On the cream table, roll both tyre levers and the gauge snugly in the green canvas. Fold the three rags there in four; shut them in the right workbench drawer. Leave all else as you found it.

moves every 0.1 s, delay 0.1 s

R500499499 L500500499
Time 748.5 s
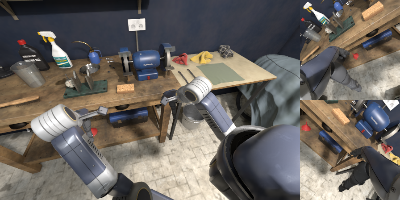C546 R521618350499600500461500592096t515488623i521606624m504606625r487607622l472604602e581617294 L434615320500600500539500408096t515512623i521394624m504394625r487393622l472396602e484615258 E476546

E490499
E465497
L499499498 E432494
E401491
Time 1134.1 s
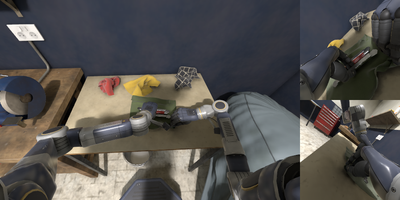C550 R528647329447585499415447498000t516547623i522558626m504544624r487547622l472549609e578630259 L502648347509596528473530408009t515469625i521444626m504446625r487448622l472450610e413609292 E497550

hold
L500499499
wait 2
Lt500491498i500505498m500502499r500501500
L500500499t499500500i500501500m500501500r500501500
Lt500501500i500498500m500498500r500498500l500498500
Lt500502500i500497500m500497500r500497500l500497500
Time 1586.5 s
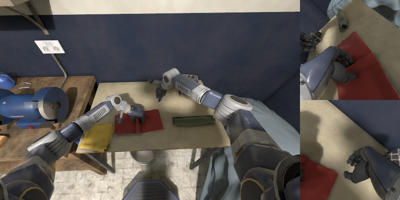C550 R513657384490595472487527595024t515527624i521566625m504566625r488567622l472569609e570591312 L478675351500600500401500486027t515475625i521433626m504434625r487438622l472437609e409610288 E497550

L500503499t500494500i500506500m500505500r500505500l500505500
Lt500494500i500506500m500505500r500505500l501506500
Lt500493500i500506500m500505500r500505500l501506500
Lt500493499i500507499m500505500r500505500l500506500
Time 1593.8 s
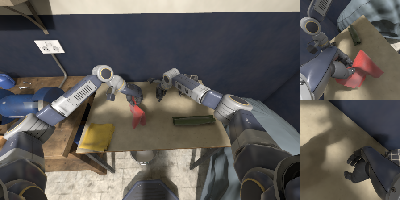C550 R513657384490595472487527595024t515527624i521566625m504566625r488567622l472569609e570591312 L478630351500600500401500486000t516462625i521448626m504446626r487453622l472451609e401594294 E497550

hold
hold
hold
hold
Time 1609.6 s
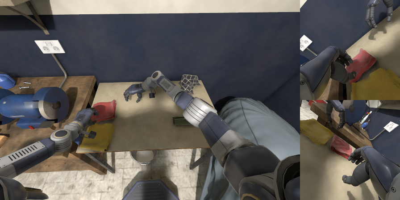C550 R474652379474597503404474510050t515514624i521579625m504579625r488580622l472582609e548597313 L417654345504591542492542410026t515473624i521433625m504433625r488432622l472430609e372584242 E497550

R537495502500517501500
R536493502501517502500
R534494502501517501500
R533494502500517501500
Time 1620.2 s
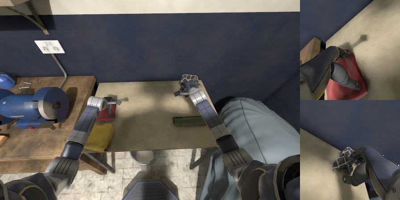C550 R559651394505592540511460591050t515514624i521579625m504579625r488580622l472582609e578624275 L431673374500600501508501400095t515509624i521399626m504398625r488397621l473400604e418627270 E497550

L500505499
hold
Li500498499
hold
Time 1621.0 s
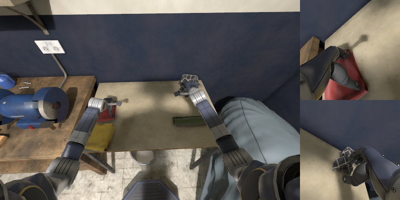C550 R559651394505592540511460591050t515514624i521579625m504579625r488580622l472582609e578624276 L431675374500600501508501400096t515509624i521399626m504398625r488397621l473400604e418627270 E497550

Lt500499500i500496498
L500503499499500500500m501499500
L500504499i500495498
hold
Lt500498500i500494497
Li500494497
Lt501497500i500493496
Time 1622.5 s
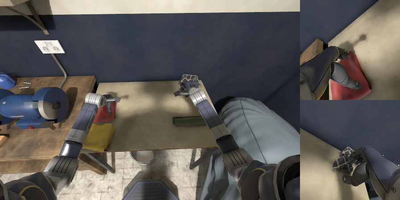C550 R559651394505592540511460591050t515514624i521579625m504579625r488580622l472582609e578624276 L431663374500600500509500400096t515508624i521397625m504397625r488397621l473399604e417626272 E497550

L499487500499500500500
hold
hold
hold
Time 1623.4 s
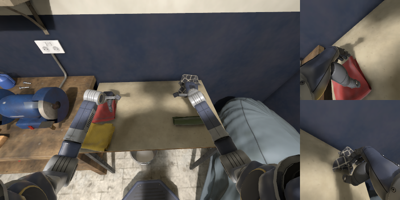C550 R559652394507590543514456589042t516520624i521577625m504579625r488578622l472579609e575627273 L438657374501600504496504400076t515498625i521406626m504407625r488407621l473408608e417626272 E497550

R498505496505504499500t499496501i500501500m500498500 L530486498505515499500t500494500i500511500m500512500r500511500l500508501e497498502
R498506496505504499500i500501500 L529486498505515499500t500493500i500510500m500505500r500505500
R497506496505503499500i500501500 L528486498506514499500t500494500i500505500m500504500r500504500l500504500
R497505496504504499500t500498500 L529486498506514498500t500497500i501500500m500501500
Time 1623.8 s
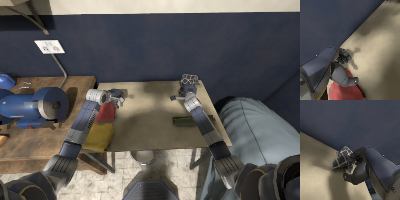C550 R558655393511586550519449584044t515518625i521577625m504577625r488577622l472579609e569630269 L453651374505599513472514405055t515488624i520419625m504419625r488418621l473417609e417626272 E497550

R497505496504504499500 L530486498506515498500t500491500i500503500m500504500
R498506497505504499500 L529487499506515499500t500498500i500502500m500501500
R498506497505503499500 L528492501505513498500t500491499i500507499m500503499
R498506498504503498500 L528497502503512497500t500503500i501500500m500499500
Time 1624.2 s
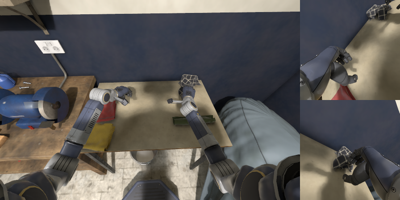C550 R557657392515583554522444580044t515517625i521576625m504577625r488577622l472579609e565632267 L465646374509598519454521414047t515483624i521421625m504421625r488420622l473419609e417624274 E497550

R498507499503503499500 L528500502502511497500i500499500
R499506499504504499500 L528499503503511498500
R499506498504504499500 L529499503503511498500
R498506498504503499500 L529500502503511497500e502492514
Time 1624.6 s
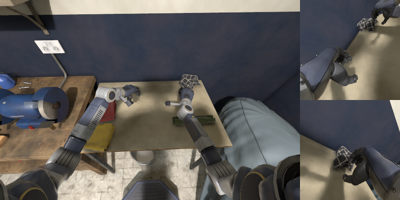C550 R556660392520579558526439575044t515517624i521576625m504577625r488577622l472579609e563633267 L479646375517596521440527425050t515486624i521421625m504421625r488420622l473419609e419622279 E497550

R498506499503503499500 L528500503503512497500
R498506499503503499500 L528500503503512497500
R498507499504503498500 L528499503503511497500
R499506499504503498500 L526499502503510498500
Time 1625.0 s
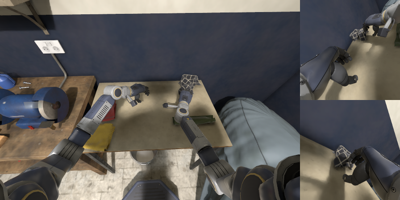C550 R556663392523576560528435571044t515517624i521576625m504577625r488577622l472579609e562633268 L491646377524595521430532436050t515486624i521421625m504420625r488420622l473419609e421619286 E497550

R499502499 L516499501502506498500
L505499499501502499500
hold
hold
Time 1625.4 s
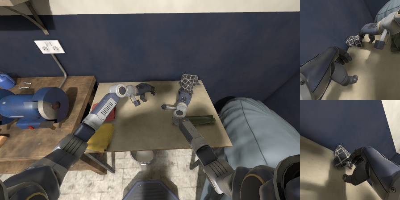C550 R555664392526574562528433569044t515517624i521576625m504577625r488577622l472579609e561633268 L496646377527594521426534443050t515486624i521421625m504420625r488420622l473419609e423618287 E497550

hold
R500500499
R500499500t500496500i500504500m500504500r500504500l500504500
R502497506499499501500t500492500i500508500m500508500r500508500l500507500
R504494512498498501500r500507500 L500499499
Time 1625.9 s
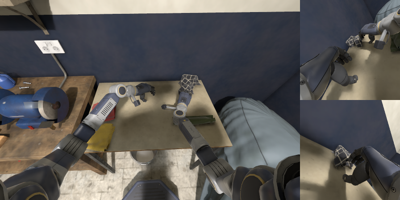C550 R555664392525574562528433569047t515516625i521578625m504579625r488579622l472581609e562632269 L496646377527594521426534443050t515486624i521421625m504420625r488420622l473419609e423618287 E497550

R504493514497497501500l500504500
R504493515497496501500
R505493515498497501500
R505493515498497501500
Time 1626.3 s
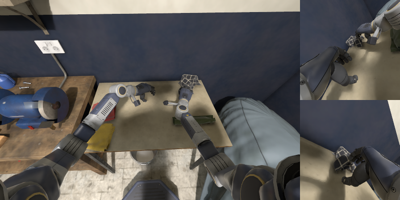C550 R558662399521577560526437573059t515510625i521584625m504584625r488585622l472587609e564630275 L496646377527594521426534443050t515486624i521421625m504420625r488420622l473419609e423618287 E497550

R504493514497497501500
R505494515497497501500
R505497516497496501500
R505501518496495501500
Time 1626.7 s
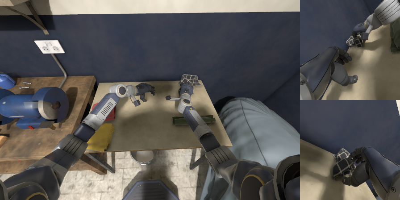C550 R559660406517580557523440577059t515510625i521584625m504584625r488585622l472587609e566626282 L496646377527594521426534443050t515486624i521421625m504420625r488420622l473419609e423618287 E497550

R505503519496494501500
R504503517496494502500
R503505510
R501508503
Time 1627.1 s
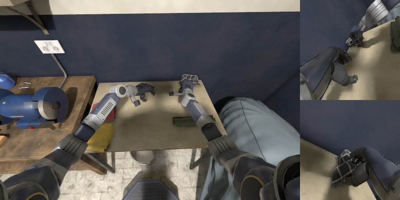C550 R561662414511584554518445582059t515510625i521584625m504584625r488585622l472587609e567621289 L496646377527594521426534443050t515486624i521421625m504420625r488420622l473419609e423618287 E497550

R500511499
R499512499
R501512499
R500510499
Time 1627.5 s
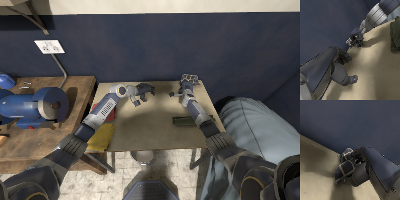C550 R562668415511584553518445582059t515510625i521584625m504584625r488585622l472587609e565620291 L496646377527594521426534443050t515486624i521421625m504420625r488420622l473419609e423618287 E497550

R500505499
hold
hold
hold
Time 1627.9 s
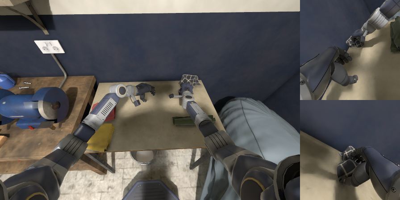C550 R562670415511584553518445582059t515510625i521584625m504584625r488585622l472587609e564620291 L496646377527594521426534443050t515486624i521421625m504420625r488420622l473419609e423618287 E497550

hold
hold
R499498498
hold
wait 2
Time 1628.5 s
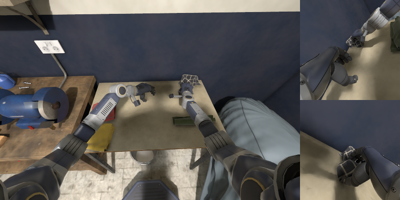C550 R561670415511584554518445582059t515510625i521584625m504584625r488585622l472587609e564620291 L496646377527594521426534443050t515486624i521421625m504420625r488420622l473419609e423618287 E497550

Rt500506500i500495500m500495500r500495500l500495500
hold
Ri500495500m500495500r500495500l500495500
Rt500504500i500495500m500495500r500495500l500495500
Rt500504500i500495500m500495500r500495500l500495500
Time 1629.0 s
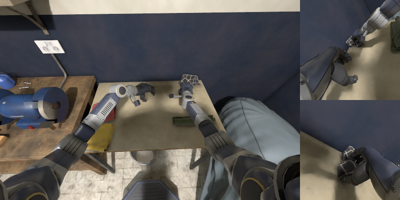C550 R561670415511584553518445582048t515515625i521578625m504579625r488579622l472580609e564620291 L496646377527594521426534443050t515486624i521421625m504420625r488420622l473419609e423618287 E497550

Ri500495500m500495500r500495500l500495500
Rt500504500i500495500m500495500r500495500l500495500
Rt500504500i500495500m500495500r500495500l500495500
Rt500504500i500495500m500495500r500495500l500495500
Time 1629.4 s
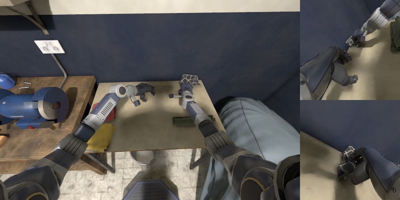C550 R561670415511584553518445582035t515521625i521571625m504571625r488572622l472573609e564620291 L496646377527594521426534443050t515486624i521421625m504420625r488420622l473419609e423618287 E497550

Rt500505500i500495500m500495500r500495500l500495500
Rt500505500i500495500m500495500r500495500l500495500
Rt500505500i500495500m500495500r500495500l500495500
Rt500505500i500495500m500495500r500495500l500495500
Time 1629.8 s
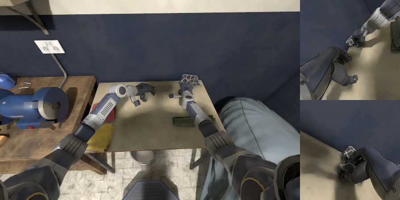C550 R561670415511584553518445582024t515526625i521565625m504565625r488566622l472567609e564620291 L496646377527594521426534443050t515486624i521421625m504420625r488420622l473419609e423618287 E497550

Rt500506500i500495500m500495500r500495500l500495500
Rt500506500i500495500m500495500r500495500l500494500
Rt500506500i500494500m500495500r500495500l500494500
Rt500506500i500494500m500495500r500495500l501494500
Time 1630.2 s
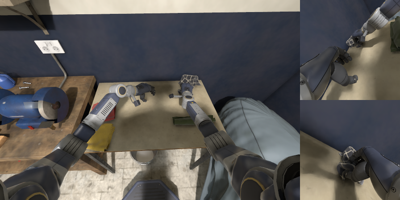C550 R561670415511584553518445582014t515531625i521559626m504561626r488560622l472561609e564620291 L496646377527594521426534443050t515486624i521421625m504420625r488420622l473419609e423618287 E497550

Rt500507500i500494500m500494500r500495500l501494500
Rt500507500i500494500m500494500r500494500l500494500
Rt500508499i500493499m500494499r500494500l500495500
Rt500509499i500492498m500493499r500494500l500494500
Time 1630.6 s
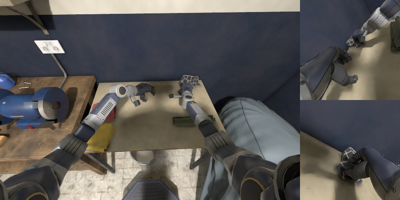C550 R561670415511584553518445582004t515535626i521554626m504555626r488554622l472553609e564620291 L496646377527594521426534443050t515486624i521421625m504420625r488420622l473419609e423618287 E497550

Ri500493498m500493499r500494499
Rt500506498m500493499r500495499
Rt500511497i499496499m500497498
Rt501520494i498491497m501495497
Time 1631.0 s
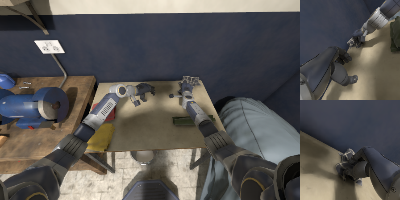C550 R561670415511584553518445582003t515534626i522552626m503552627r487549622l472549609e564620291 L496646377527594521426534443050t515486624i521421625m504420625r488420622l473419609e423618287 E497550

Rt502528490i498488495m501494496
Rt502530488i498486494m501492496
Ri499486494
hold
hold
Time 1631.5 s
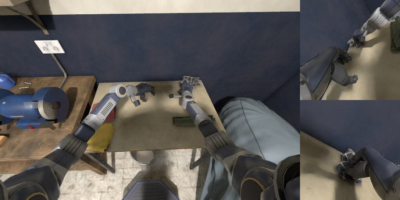C550 R561670415511584553518445582001t515536626i521552626m504553626r487549622l472549609e564620291 L496646377527594521426534443050t515486624i521421625m504420625r488420622l473419609e423618287 E497550

hold
hold
hold
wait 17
R498486497500498499500 L494497497498500498500
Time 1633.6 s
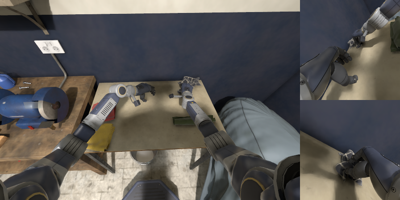C550 R561670415511584553518445582001t515536626i522552626m504553626r487549622l472549609e564620291 L496646377527594521426534443050t515486624i521421625m504420625r488420622l473419609e423618287 E497550

R497474495501496499500 L488496495496500496500
R497470494501495500500e517500492 L485495494495500496500
R496471494501495500500e519497495 L485494494495500496500
R496470495502495500500e518495497 L485494495495500496500
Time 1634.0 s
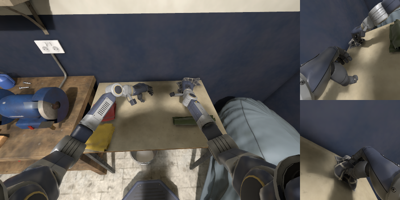C550 R560658413508583555512444582001t516536626i522552626m504553626r487549622l472549609e571621287 L491644376533593515428535440050t515486624i521421625m504420625r488420622l473419609e420618286 E497550

R496471495501496500500 L486495494495500496500
R496470495501496499500 L486496494495500496500
R496471495501495499500 L486495495495500496500
R496471495501495500500 L485495495495500495500
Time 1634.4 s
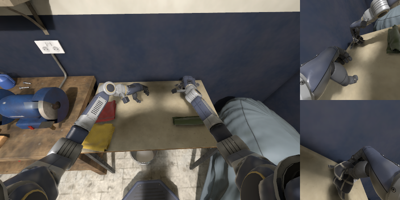C550 R558647411506582557507442581001t516537626i522553626m504553626r487549622l472549609e578619285 L486642373538592509430534438050t515486624i521421625m504420625r488420622l473419609e418619284 E497550

R496471495501495500500 L486495494495499495500
R493473493501495500500 L488496494494494494500
R490475491501494501500e517489501 L489495494493489492500
R488476491501494502500e517488501 L490495493493486491500
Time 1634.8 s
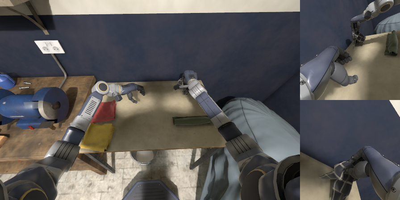C550 R555635409501581559501441581001t516537626i522553626m504553626r487549622l472549609e585615285 L480640371545589503437535431050t515486624i521421625m504420625r488420622l473419609e416621280 E497550

R489477491501494501500e514488502 L490495494493485491500
R488477490501494501500e513487502 L490496494493485491500
R488477490501494501500 L490496494493486491500
R488477491501494501500 L491496494493486491500
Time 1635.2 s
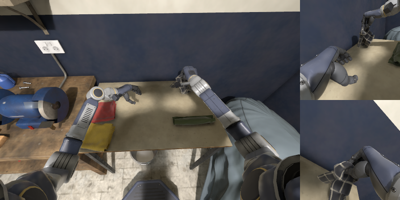C550 R550625406494580560495440580001t516537626i522553626m504553626r487549622l472549609e592610285 L476638369556583505459533415050t515486624i521421625m504420625r488420622l473419609e418626271 E497550

R489476491501494502500 L490496493493485491500
R488476491500494502500 L490496493493485491500e504508483
R489476491500494501500 L491496493493486491500
R488477490501494501500 L491496493493486491500
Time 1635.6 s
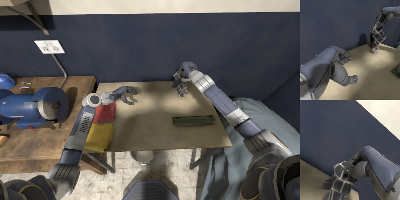C550 R544614402486579560488439578001t516537626i522553626m504553626r487549622l472549609e597603286 L472636367566574511486526405050t515486624i521421625m504420625r488420622l473419609e420630263 E497550

R488477490501494501500 L490496494493486491500
R488477491501494501500 L491496494493486491500
R488477491501494501500 L491496493492486491500
R488477491501494501500e510479505 L491496493492485491500
